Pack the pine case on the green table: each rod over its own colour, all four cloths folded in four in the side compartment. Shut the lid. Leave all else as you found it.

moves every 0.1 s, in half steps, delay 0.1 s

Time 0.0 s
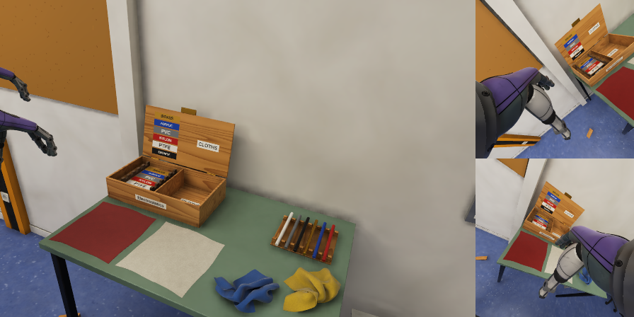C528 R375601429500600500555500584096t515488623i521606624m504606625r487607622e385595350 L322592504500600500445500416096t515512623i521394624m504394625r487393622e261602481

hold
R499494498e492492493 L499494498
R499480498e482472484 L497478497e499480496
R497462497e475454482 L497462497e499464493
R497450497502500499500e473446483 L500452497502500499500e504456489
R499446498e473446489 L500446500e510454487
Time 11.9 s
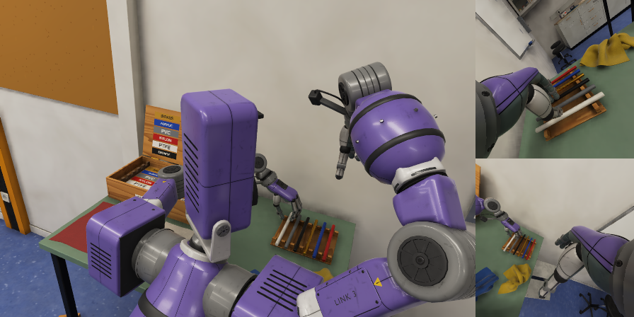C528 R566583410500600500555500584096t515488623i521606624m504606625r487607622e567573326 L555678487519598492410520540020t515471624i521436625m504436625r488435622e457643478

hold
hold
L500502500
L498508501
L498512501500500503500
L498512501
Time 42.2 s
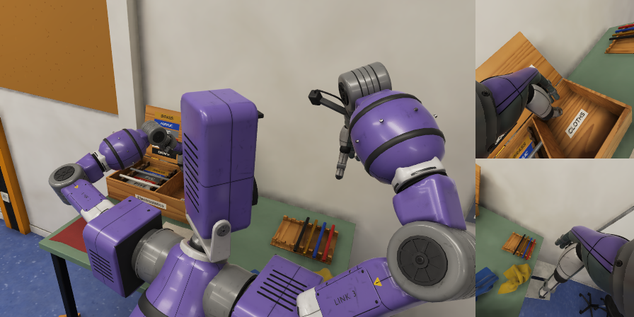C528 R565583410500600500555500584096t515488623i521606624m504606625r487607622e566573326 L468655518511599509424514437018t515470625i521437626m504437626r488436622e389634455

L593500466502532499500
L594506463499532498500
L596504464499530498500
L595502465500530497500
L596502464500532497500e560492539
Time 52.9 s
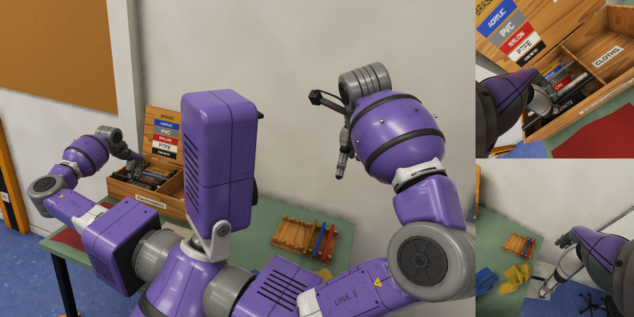C528 R565583410500600500555500584096t515488623i521606624m504606625r487607622e567573326 L410671526495599490454489412006t515464624i521442626m504443626r487445621e379637442

L501512502
L503512500501502502500
L501510502
L500510500500502500500
L501510502500502500500
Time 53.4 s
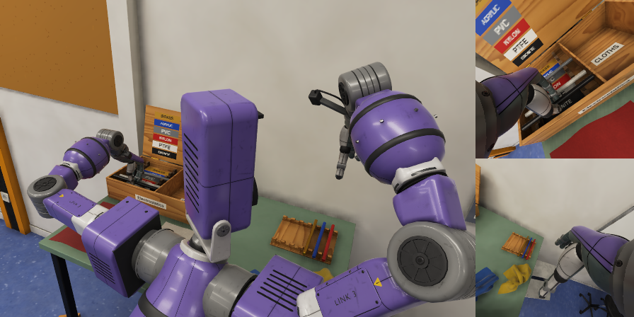C528 R565583410500600500555500584096t515488623i521606624m504606625r487607622e567573326 L411674527494599491453489412006t515464624i521442626m504443626r487445621e379637441

L501510502
L500506500
L500500500
L500500500
Lt497483494
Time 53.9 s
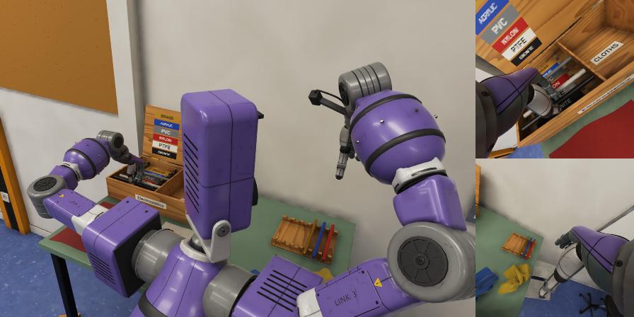C528 R565583410500600500555500584096t515488623i521606624m504606625r487607622e567573326 L411675527494599491452490413006t515464624i521443626m504444625r487445621e379637441

hold
hold
L500500500
Lt498487496i500508497m500502499r501502499
Lt499496499i500503499m500501500r500501500
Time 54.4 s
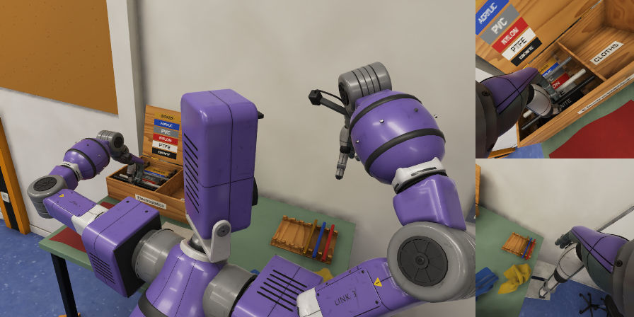C528 R565583410500600500555500584096t515488623i521606624m504606625r487607622e567573326 L411675527494599491452489413006t515464624i521443626m504444625r487445621e379637441

Lt500501500i500499500m500499500r500499500
Lt500501500i500498500
Lt500501500i500498500m500498500r500498500
Lt500502500i500497500m500497500r500497500
Lt500504499i500496500m500494500r500494500
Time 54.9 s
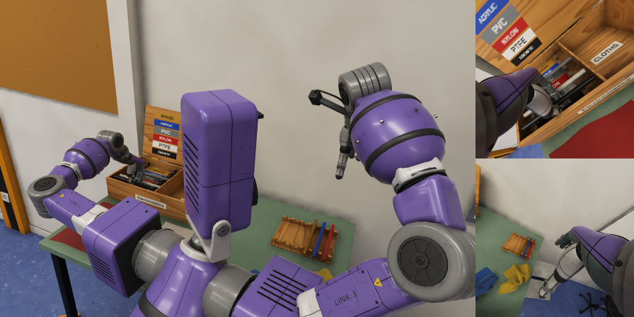C528 R565583410500600500555500584096t515488623i521606624m504606625r487607622e567573326 L411675527494599491452489413011t515467625i521441626m503442625r487443622e379637441

Lt500503499m500493500r500494500
hold
Lm501495501
Lt500504501m501495501
hold
hold
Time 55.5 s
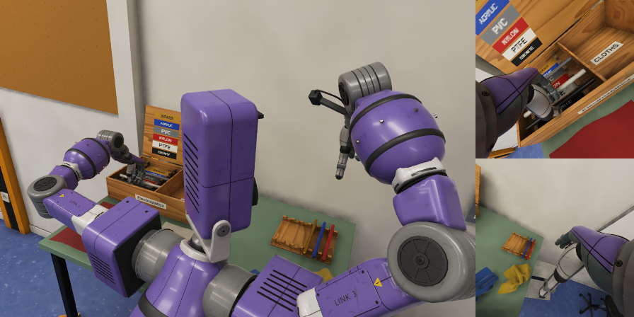C528 R565583410500600500555500584096t515488623i521606624m504606625r487607622e567573326 L411675527494599491452490413015t515467623i521437626m504438624r487437622e379637441

L499490498t500505501i500501500m500495502
L499478498
L500462500t500505501m499499501
L507450499502502499500m499503500
L530450499505504496500t500499500
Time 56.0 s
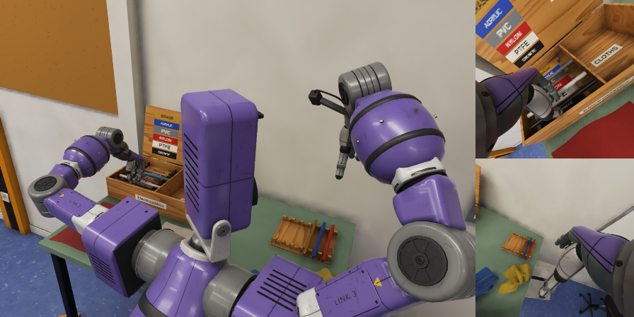C528 R565583410500600500555500584096t515488623i521606624m504606625r487607622e567573326 L411671527494599491452489413021t515471624i521438626m504433626r487437622e379636442

L554454497508508494500t500497500
L577466497512510493500
L592472496514512492500t500498500m500501500
L597478493514514489500
L595480493514512489500
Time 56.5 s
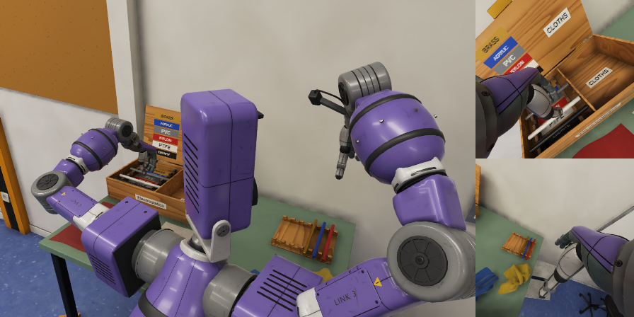C528 R565583410500600500555500584096t515488623i521606624m504606625r487607622e567573326 L427660526499600500445500416017t515470625i521438626m504437626r487437622e381635445

L595482490512514490500
L595482488511516491500
L595488480507520492500
L594496473503524495500
L595500468502528496500
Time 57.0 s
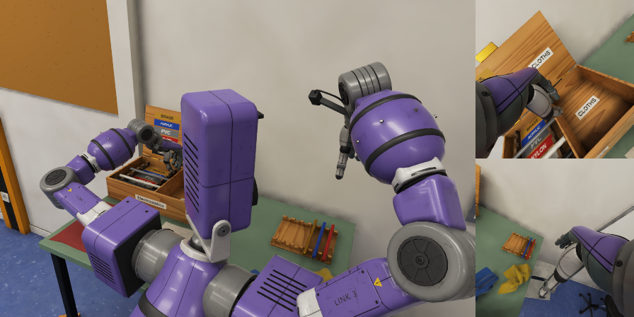C528 R566583410500600500555500584096t515488623i521606624m504606625r487607622e567573326 L453655523508599510434513426017t515469625i521438626m504437626r487437622e384634450

L590502466500528497500
L591502463500528497500e532492531
Re502498499 L592502462502528499500e535488534
L592502464500528500500e540490534
L592502464499530498500e546494538
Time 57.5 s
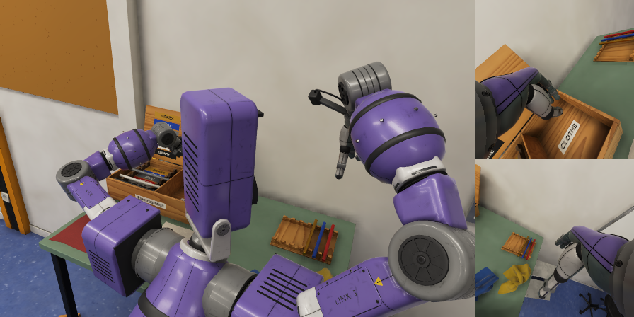C528 R565583410500600500555500584096t515488623i521606624m504606625r487607622e567573326 L478655514513599508418515445017t515469625i521438626m504437626r487437622e392633458

L594502463500530497500e550492537
L594502463502528499500e553492537
L592502464502528499500e557494536
L589502464499528498500e562496535
L594502463499528498500e569494534
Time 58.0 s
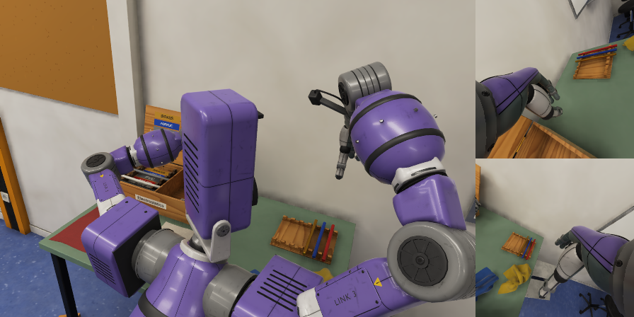C528 R565583410500600500555500584096t515488623i521606624m504606625r487607622e567573326 L503656504515599505406516469017t515469625i521438626m504437626r487437622e406631468

L592502464500528497500e572494532
L592502464500528497500
L594502463502528499500
L590502466502528499500
L590502466499528498500
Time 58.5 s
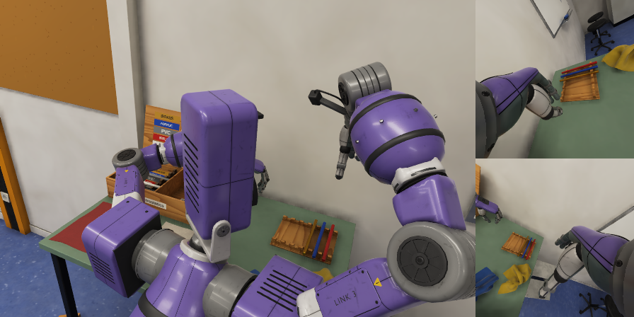C528 R565583410500600500555500584096t515488623i521606624m504606625r487607622e567573326 L528656494516599500401516495017t515469625i521438626m504437626r487437622e427630477

L592502464500528497500e590498510
L591504463502526499500
L590508466502526499500
L587516468500526497500
L584526471500524497500
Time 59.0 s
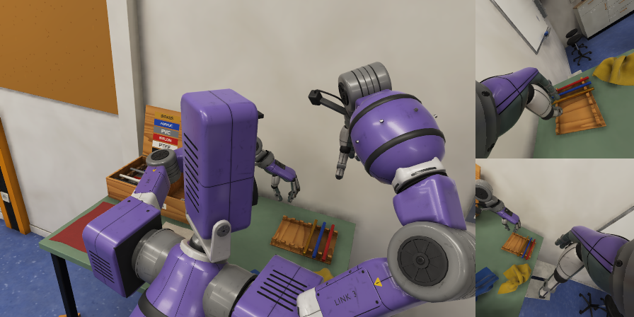C528 R565583410500600500555500584096t515488623i521606624m504606625r487607622e567573326 L553658484516599496404517521017t515469625i521438626m504437626r487437622e452630479

L574538477500518497500e577520484
L571550479500516497500e573524480
L561556484500514497500e568526479
L544558488499510498500
L523556494
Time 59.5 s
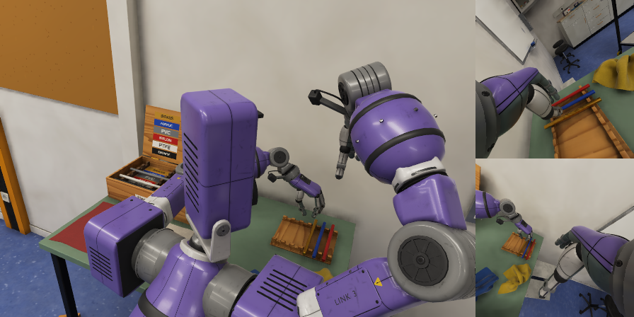C528 R565583410500600500555500584096t515488623i521606624m504606625r487607622e567573326 L573668478517598492409519538017t515469625i521438626m504437626r487437622e474637474

L509554498502502499500
L502552499
L500544500
L500532500
L500516500
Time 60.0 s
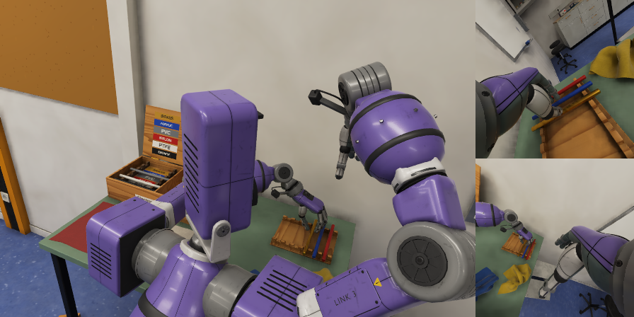C528 R565583410500600500555500584096t515488623i521606624m504606625r487607622e567573326 L576682477517598492410519540017t515469625i521438626m504437626r487437622e477645472

hold
L500500500
hold
L500502500
L498504501
L500508503
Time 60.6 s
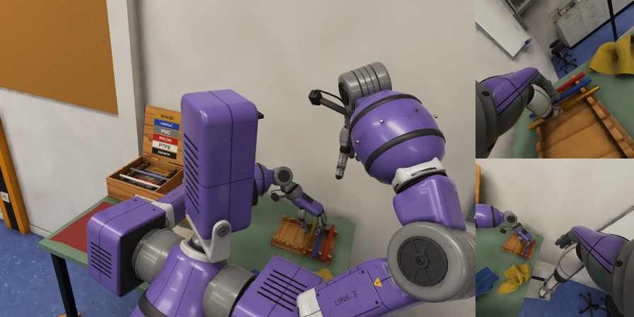C528 R565583410500600500555500584096t515488623i521606624m504606625r487607622e567573326 L576685477517598492410519540017t515469625i521438626m504437626r487437622e477646472

L501510502
L501512502
L500512503
L500510503
L501510502
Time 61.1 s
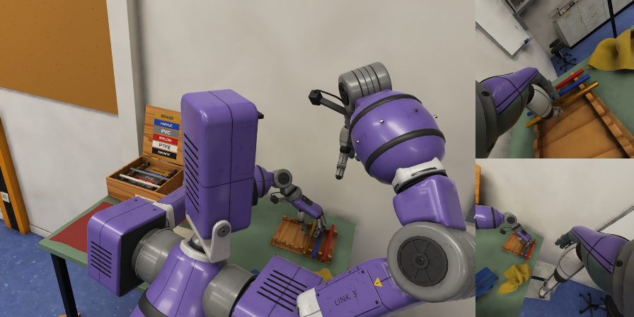C528 R565583410500600500555500584096t515488623i521606624m504606625r487607622e567573326 L576688477517598492410519540017t515469625i521438626m504437626r487437622e477647472

L501512502
L501512502
L500510503
hold
L500502500
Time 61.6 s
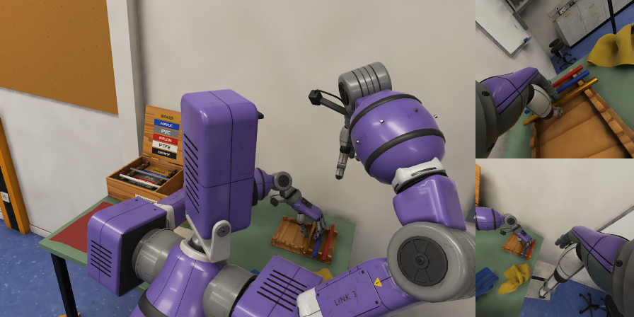C528 R565583410500600500555500584096t515488623i521606624m504606625r487607622e567573326 L577690478517598492410519540017t515469625i521438626m504438626r487437622e478649471

hold
hold
Lt500496500i500504500m500504500r500503500
Lt500494500i500506500m500506500r500505500
Li500506500r500505500
Lt500494500i500507500m500506500r500506500
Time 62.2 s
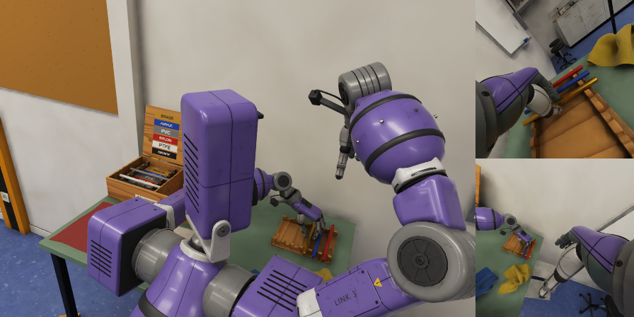C528 R565583410500600500555500584096t515488623i521606624m504606625r487607622e567573326 L577690478518598492410519540009t515466625i521441626m504442626r487440622e478649471

Lt500495498i499504498m501502498r500507500
Lt501488496i499506497m501503498
Lt502481492i499508495m501504497r501503499
Lt502481493r501505498
Li499509497
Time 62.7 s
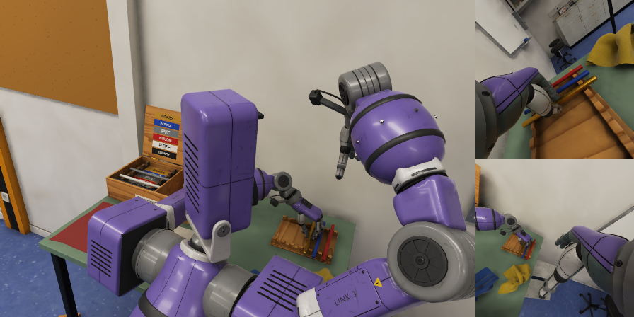C528 R566583410500600500555500584096t515488623i521606624m504606625r487607622e567573326 L577691478517598492410519540006t515464624i521444625m504443625r487444623e478649471

Lt501483494i499510497m500505498
hold
Lr501505498
hold
L500498500
L500488500
L500474500
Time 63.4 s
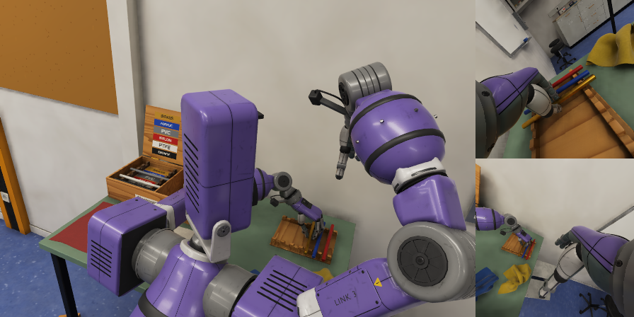C528 R566583410500600500555500584096t515488623i521606624m504606625r487607622e567573326 L577691478517598492410519540005t516464624i521444625m504444625r487444623e478649471

L498458501e497472505
L496446501498498501500e495464507
L484440505498496501500e480466511
L466442509500494500500t500483494m500503499e464466519
L441446516501490502500e438472525
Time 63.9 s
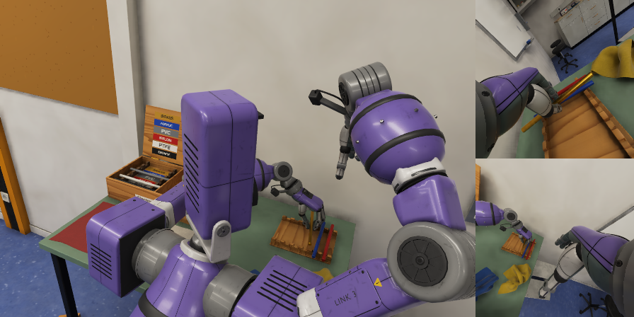C528 R566583410500600500555500584096t515488623i521606624m504606625r487607622e567574326 L575679478517598492410519539005t516464624i520443626m504445625r487446622e476642473

L421448523501486504500i500507497m500502499e418472525
L413450526501486504500i500508497e411474520
L414454523500486503500e414474515
L412454525500486503500e412472509
L410456526499484506500
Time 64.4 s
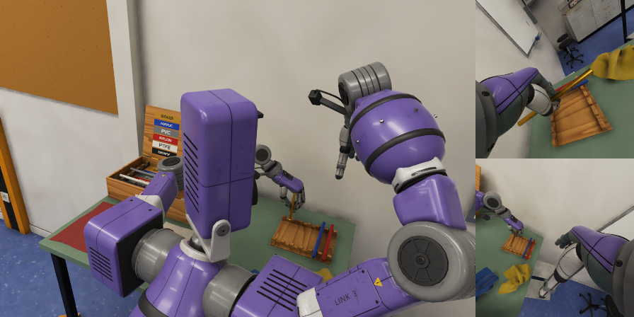C528 R565583410500600500555500584096t515488623i521606624m504606625r487607622e567573326 L555665484516599496405517528000t515456622i521447625m504448623r488449621e455635479

L412464527500482503500
L404472531500476500500
L401484533502472499500
L404492534502470496500e404496480
L405496535502468496500e402496471
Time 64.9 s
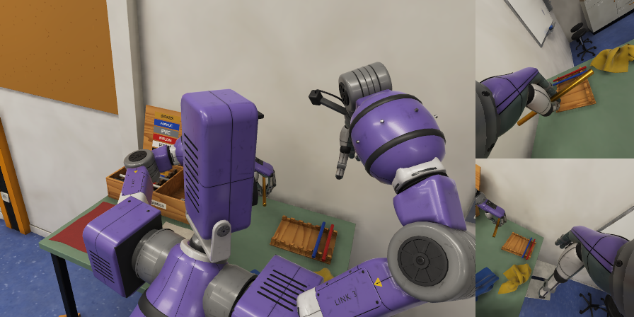C528 R565583410500600500555500584096t515488623i521606624m504606625r487607622e567573326 L530657492516599500402516508000t515456622i521447625m504448623r488449621e430631477

L404498534502468496500
L402498535501468494500
L404498534499468496500
L405498535502468496500
L404498534502468496500
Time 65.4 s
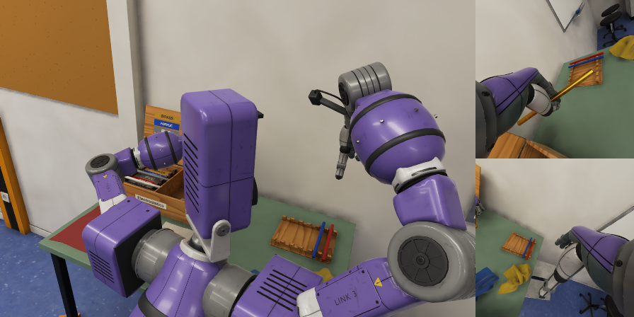C528 R565583410500600500555500584096t515488623i521606624m504606625r487607622e567573326 L504656502520598506405521479000t515456622i521447625m504448623r488449621e405633468

L404496534502468496500
L402496535502466496500
L405498535502466496500
L405498535502466496500
L405498532502468496500
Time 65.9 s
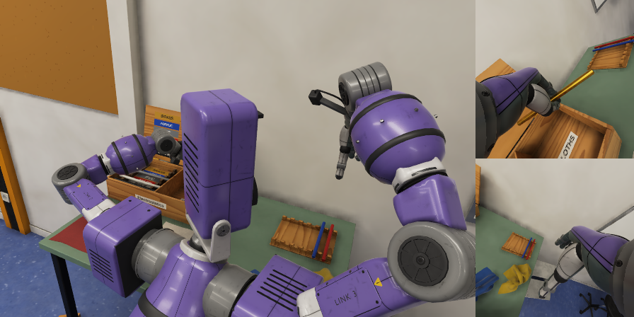C528 R565583410500600500555500584096t515488623i521606624m504606625r487607622e567573326 L478655511521597515417526451000t515456622i521447625m504448623r488449621e388634453

L404498534502468496500
L405498535502468496500e469506458
L408498538502468496500e474508464
L415502548505472496500e484508474
L424506556505478496500
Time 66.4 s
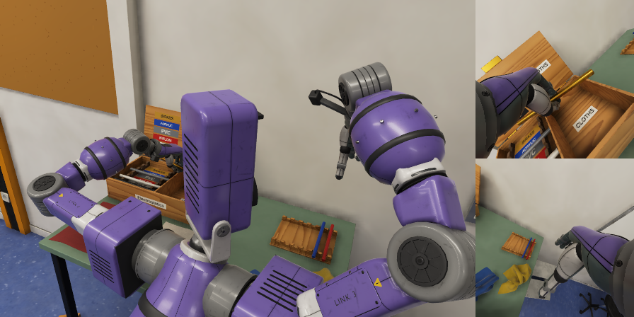C528 R565583410500600500555500584096t515488623i521606624m504606625r487607622e567574326 L452655521520595522436530429000t515456622i521447625m504448623r488449621e378636441

L433510564507482497500
L446510569509486498500
L449512574509486498500
L451512573509486498500
L449512574510486497500
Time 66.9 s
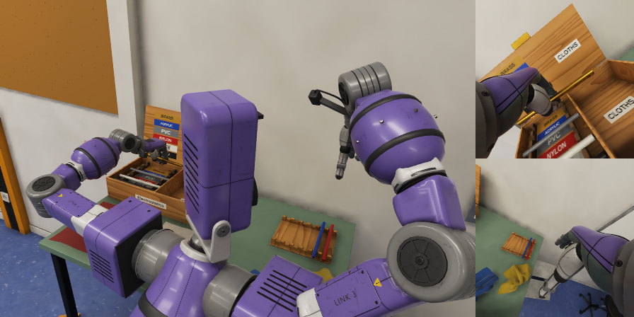C528 R565583410500600500555500584096t515488623i521606624m504606625r487607622e567574326 L435657539519593531450536422000t515456622i521447625m504448623r488449621e379636441

L451514570510488497500
L466522560507490499500
L482530551504494499500
L496536537
L504536525503498500500
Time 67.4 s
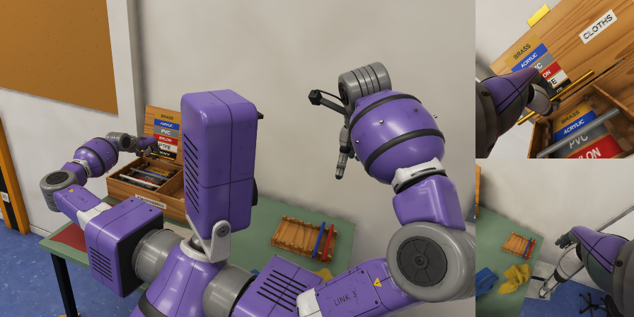C528 R565583410500600500555500584096t515488623i521606624m504606625r487607622e567574326 L424662557518591539458542420000t515456622i521447625m504448623r488449621e384636449

L508530517
L506522513
L503512507
hold
hold
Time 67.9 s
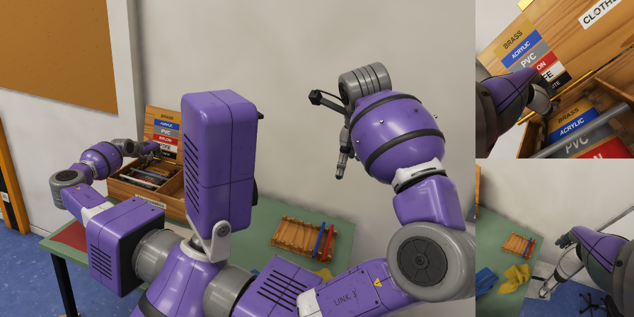C528 R565583410500600500555500584096t515488623i521606624m504606625r487607622e567574326 L426669561517590540459543420000t515456622i521447625m504448623r488449621e386637452

L499500498
L500504500502500499500
L500510500
L500512500502500499500
L501510502503498497500
L503512500503498497500
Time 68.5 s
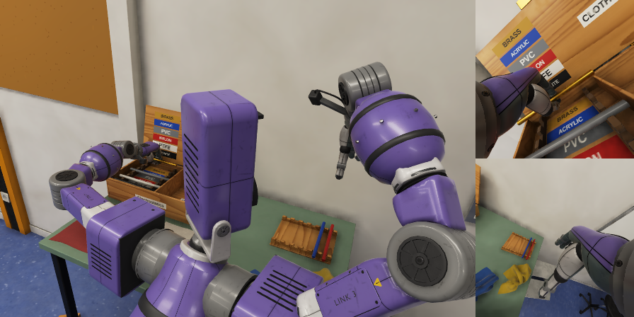C528 R565583410500600500555500584096t515488623i521606624m504606625r487607622e567574326 L426671561518590541459544420000t515456622i521447625m504448623r488449621e386638452

L503512500
L500510500503500497500
L500510500
L500512500502500499500
L501512502502500499500
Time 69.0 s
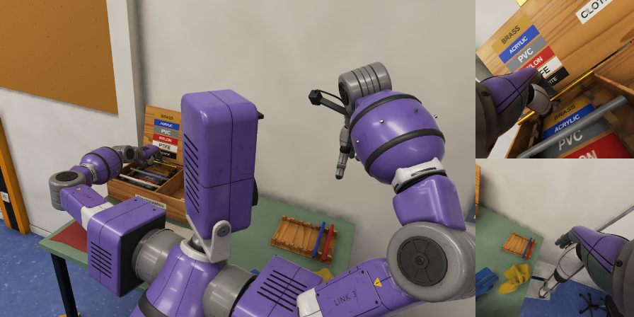C528 R565583410500600500555500584096t515488623i521606624m504606625r487607622e567574326 L426674562519588543461547421000t515456622i521447625m504448623r488449621e386638451

L501510502
L500506500
L502506499
L502506499
L500504500
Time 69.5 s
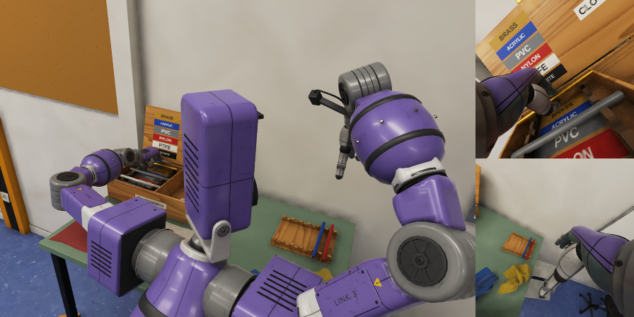C528 R565583410500600500555500584096t515488623i521606624m504606625r487607622e567574326 L426676562520588544461548421000t515456622i521447625m504448623r488449621e386638452

L500504500
L500504500
L500504500
hold
L500502500
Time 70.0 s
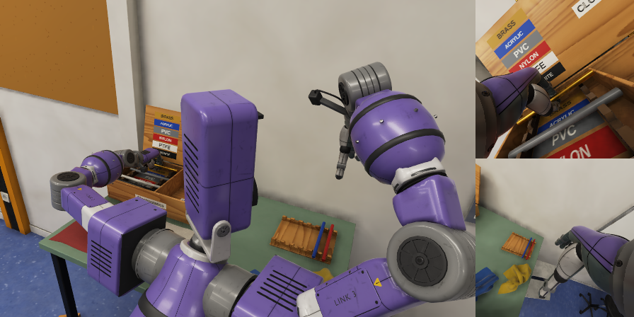C528 R565583410500600500555500584096t515488623i521606624m504606625r487607622e567574326 L426678562520588544461548421000t515456622i521447625m504448623r488449621e386639452

hold
hold
Lm500501500
Lt501495498i499504498m500499500r500498500
Lt500505501i500497500m500494501r500492501
Lt500512503i500491501m500491502r500489501
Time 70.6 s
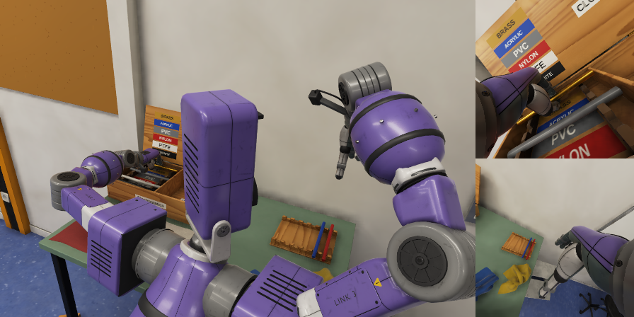C528 R565583410500600500555500584096t515488623i521606624m504606625r487607622e567574326 L426678562520588544461548421000t515456622i521447625m504447624r488448621e386639452

Lt500512502i500491501m500491502
Lt500509502r500495500
Lm500495500r500498500
Lt500504501m500495501
Lt500504500m500494501
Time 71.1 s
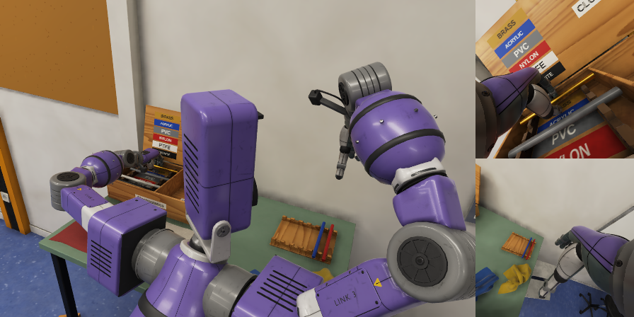C528 R565583410500600500555500584096t515488623i521606624m504606625r487607622e567574326 L426678562520588544461548421012t515466624i521437625m504441624r488437622e386639452

Lt500505500m499494502
Lm499493502
Lt499505501m499493502
Lt499505501m499492502
Lm500492503
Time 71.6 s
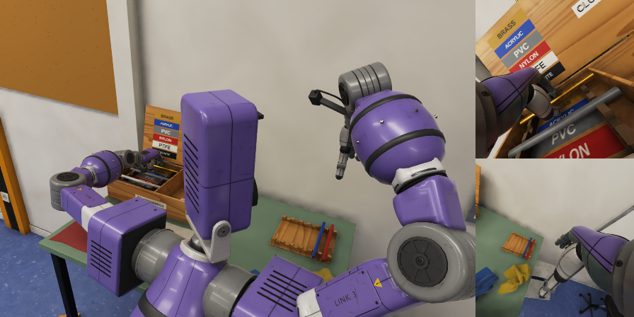C528 R565583410500600500555500584096t515488623i521606624m504606625r487607622e567574326 L426678561520588544461548421014t515468624i521437625m504440624r488437622e386639452

L501498502t499505502m500491503
L500496500
L500490500
L499488498m500493502
L497486497t501499500m500497501
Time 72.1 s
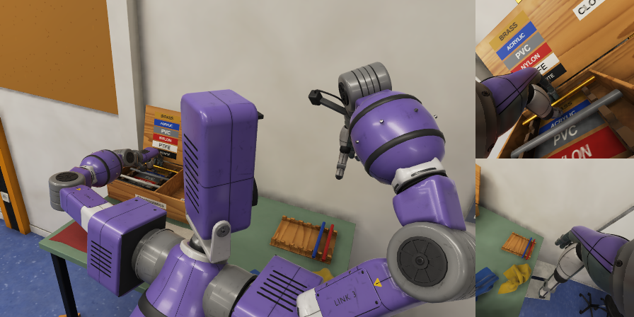C528 R565583410500600500555500584096t515488623i521606624m504606625r487607622e567574326 L426676561520588544461548421022t514472625i521437625m504433626r488437622e386638451

L497486497t501497499m500499500
L499486496m500505499
L498484494m500506498
L495470491t500499500
L497456487
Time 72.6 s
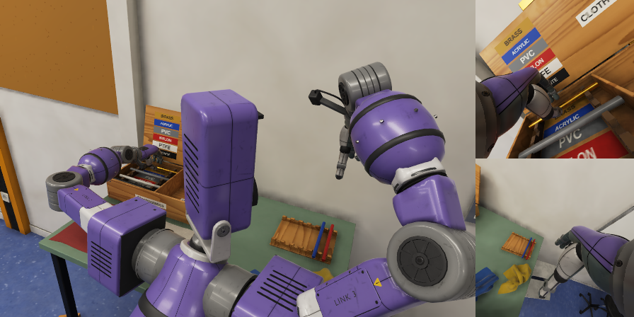C528 R566583410500600500555500584096t515488623i521606624m504606625r487607622e567574326 L425672560520588544461548421018t515470625i521437625m504436626r488437622e385638450

L505450478497502503500
L517450463494504505500
L537462447486510508500
L553474435480514511500
L562480427479516512500
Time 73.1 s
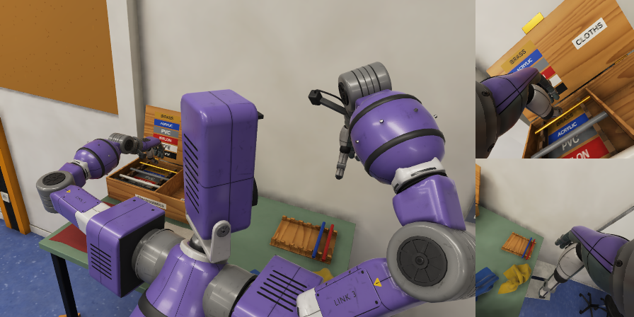C528 R565583410500600500555500584096t515488623i521606624m504606625r487607622e567574326 L430660550518591537455541420017t515469625i521437625m504437625r488437622e382636446

L564480426477516513500
L564482426476516512500
L568484428478516510500
L575488434482520509500
L583492441486524508500
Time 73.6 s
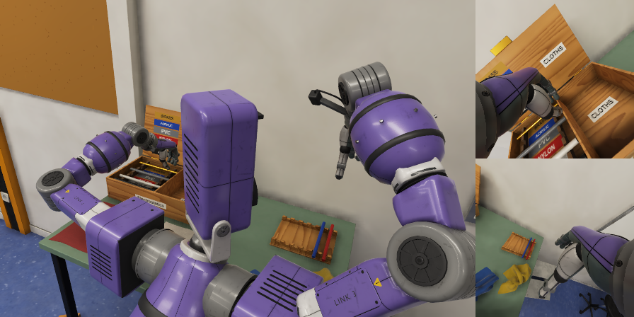C528 R565583410500600500555500584096t515488623i521606624m504606625r487607622e567574326 L447656530511598517441520422017t515469625i521437625m504437625r488437622e382635447

L589496451493526503500
Re502500499 L591500460497526500500e527492530
L594504463499526498500
L595500465499528498500
L594506463499528498500
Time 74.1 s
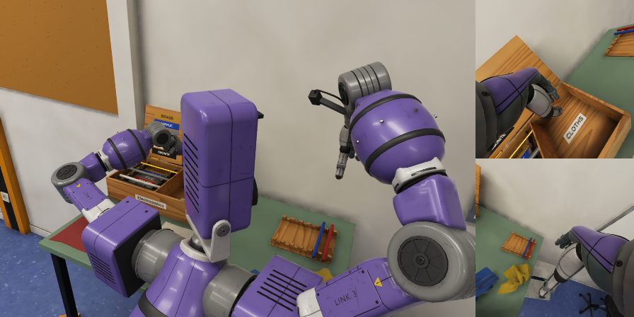C528 R565583410500600500555500584096t515488623i521606624m504606625r487607622e567573326 L471655517511599510423515437017t515469625i521437625m504437625r488437622e389634455

L594502463500528500500
L592502464500526500500
L595502465500526497500e550494540
L592502464500526497500e552490535
L592502464499528498500
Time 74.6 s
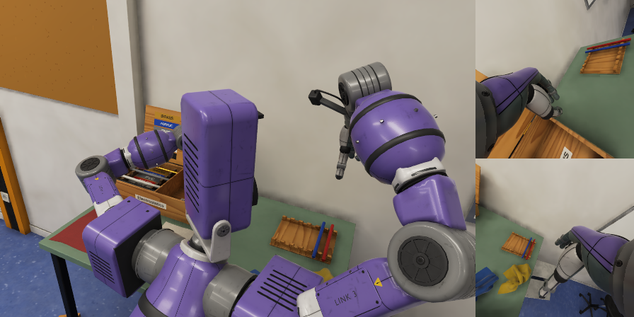C528 R566583410500600500555500584096t515488623i521606624m504606625r487607622e567573326 L497656507514599507410515459017t515469625i521437625m504437625r488437622e401633465

L592502464499528498500
L593502466502526499500
L594502463502526499500
L592502464500526497500e571494525
L592502464500526497500
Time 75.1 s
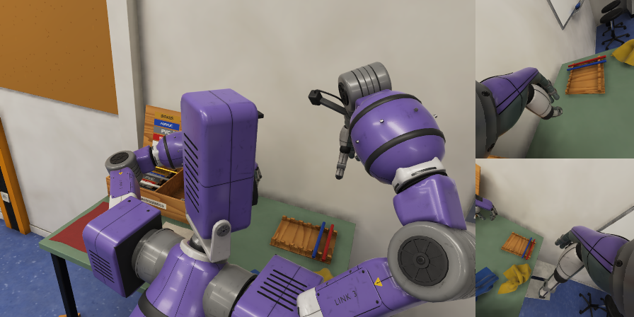C528 R566583410500600500555500584096t515488623i521606624m504606625r487607622e567573326 L522657497515599503403516483017t515469625i521437625m504437625r488437622e420632475

L593502466502526499500
L592504464500526500500
L594504463500526500500
L594502463500526497500e595502503
L592502464500526497500e594498496
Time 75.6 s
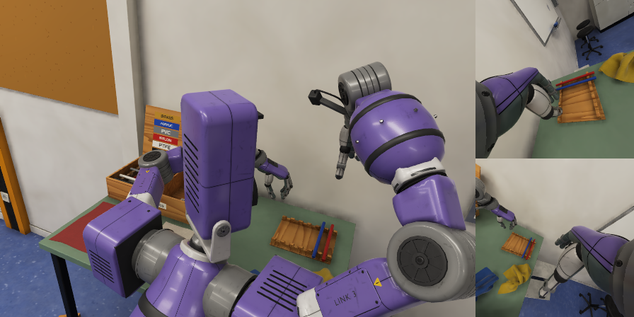C528 R566583410500600500555500584096t515488623i521606624m504606625r487607622e567574327 L547657488516599499402516507017t515469625i521437625m504437625r488437622e443632479

L595506465500526497500e599502489
L593514466500526497500e599508482
L583526472500522497500
L576536477500520497500
L570550482499518496500
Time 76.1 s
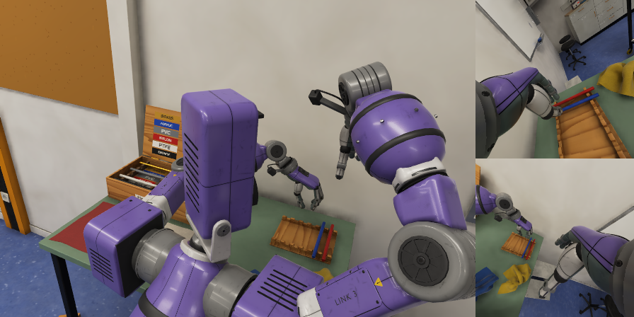C528 R566583410500600500555500584096t515488623i521606624m504606625r487607622e567573326 L572661479517598494406518530017t515469625i521437625m504437625r488437622e469633475

L564556484501514494500
L547560488500510497500
L528558493500506497500
L510554497
L503554500
